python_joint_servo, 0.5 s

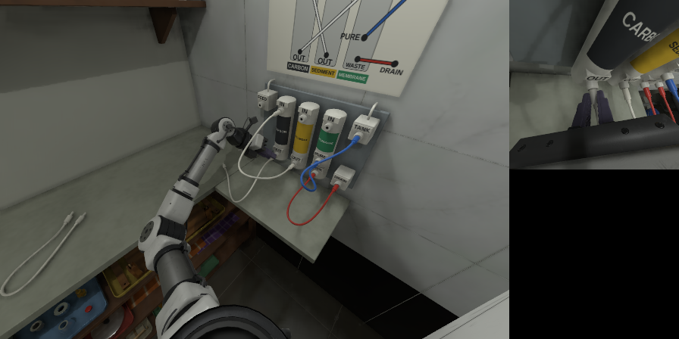R joints -26 67 59 87 -98 -80 -7, 782 -274 117, -9 -77 -63, -69 -41 60, 13. Torso joints 574. Base. Head -19 41. Camera 249 -25 554, 72 -24 -66, -32 -95 0
arm.servo_j([-0.450, 1.168, 1.031, 1.514, -1.719, -1.395, -0.122])
arm.gripper.move(0.013)
torso.move(0.574)
base.move(0.000, 0.000, 0.000)
head.move(-0.324, 0.716)

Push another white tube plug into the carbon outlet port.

arm.servo_j([-0.460, 1.159, 1.031, 1.532, -1.709, -1.384, -0.130])
arm.gripper.move(0.000)
base.move(0.000, 0.000, -0.002)
head.move(-0.326, 0.717)
